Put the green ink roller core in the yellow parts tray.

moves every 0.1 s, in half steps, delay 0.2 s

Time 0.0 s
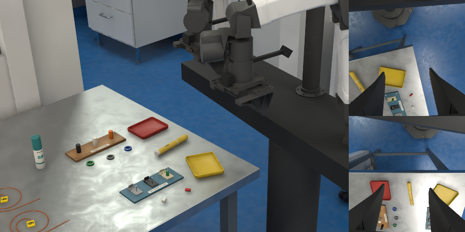C528 R519667626500600500548500412075 L542674574500600501548501412075

hold
L489504497499504502500
L471510494499508504490
L447518489498512507500
L425524485497516509490
L409530481495518512500
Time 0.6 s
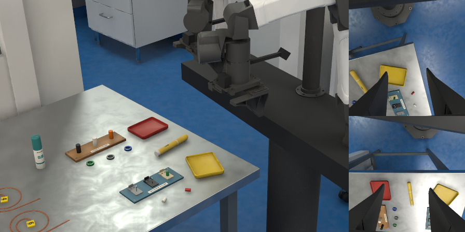C528 R519667626500600500548500412075 L538675573498600500545501411065

L399534484495520512489
L395538485495522512500
L397540482495520512490
L401544483495520512500
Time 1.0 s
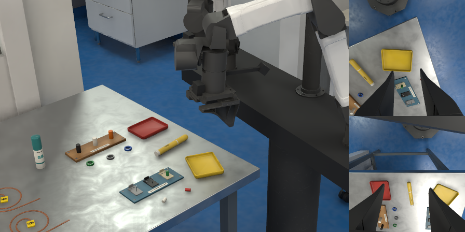C528 R519667626500600500548500412075 L520681570490600498533502406044

L404546485495520512490
L409552481495520510500
L413558482495520510500
L428562484495518510500
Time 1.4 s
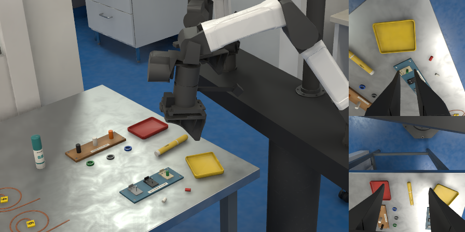C528 R519667626500600500548500412075 L501689567481598497520501402024

L448562486497516509500
L467554489497510505500
L481542493
L491526497
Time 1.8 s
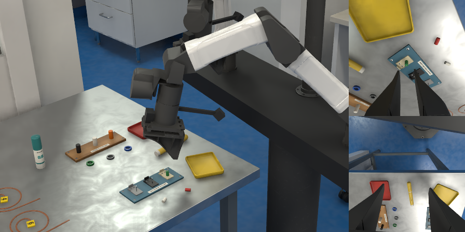C528 R519667626500600500548500412075 L488700564474597497508499400024

hold
hold
L499504498
hold
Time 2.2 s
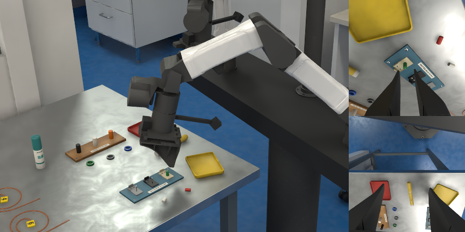C528 R519667626500600500548500412075 L486704564474597497508499400024

L495512497498500501500
L489524499497502503500
L487532500497500505500
L492536502497500503500
L497532503
L499524502
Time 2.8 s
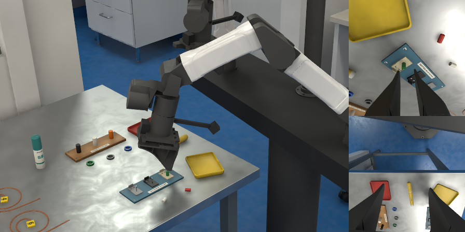C528 R519667626500600500548500412075 L484707564472596496507498400024

L501516502
hold
hold
L502506501499500498476
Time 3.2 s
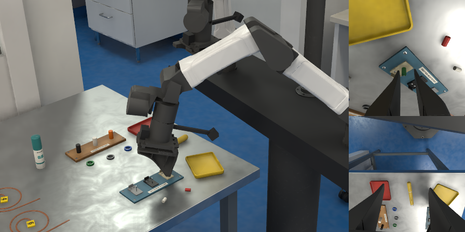C528 R519667626500600500548500412075 L484711564471596495507497400024

hold
hold
hold
hold
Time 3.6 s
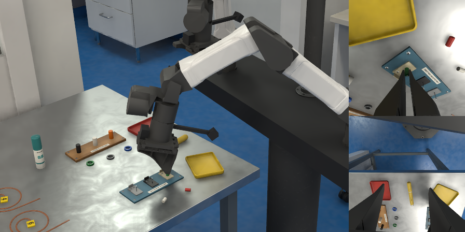C528 R519667626500600500548500412075 L484711565471596496508498400007

L503500495
L503492495
L501482498
L501472496
L502464491
L501460498
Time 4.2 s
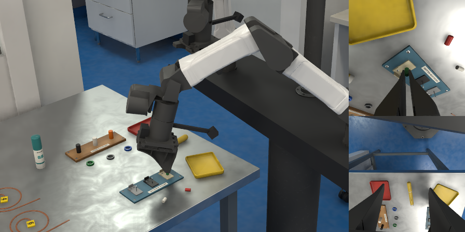C528 R519667626500600500548500412075 L483710565471596496507498400007

L501466498
L498476494
L497486497
hold
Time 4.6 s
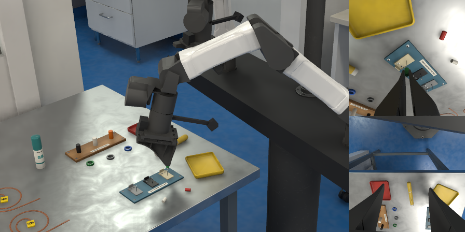C528 R519667626500600500548500412075 L484704565472596496507498400007

hold
L507492502499502502500
L523492506
L545494512499504502500
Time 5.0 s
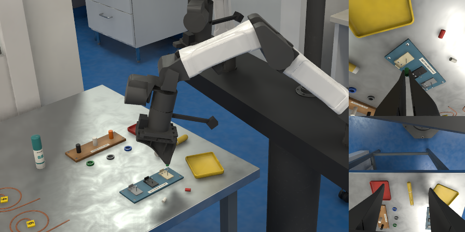C528 R519667626500600500548500412075 L484703565472596496507498400007

L561494524499506502500
L575500534498506501500
L580506539498506501500
L577518536500506500500
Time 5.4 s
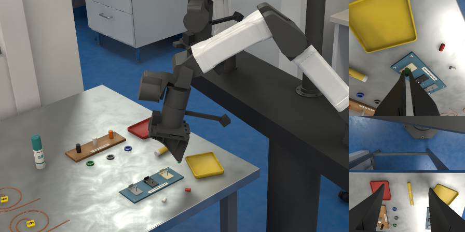C528 R519667626500600500548500412075 L493703568471596496504497400007

L562530527501506502500
L541538517499506502500
L521540508
L507530504500504500500
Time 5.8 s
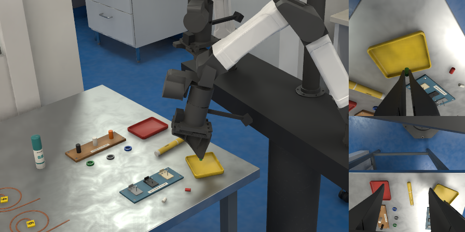C528 R519667626500600500548500412075 L507708575471596497500497400007

L501520502
L501514504500502500500
hold
hold
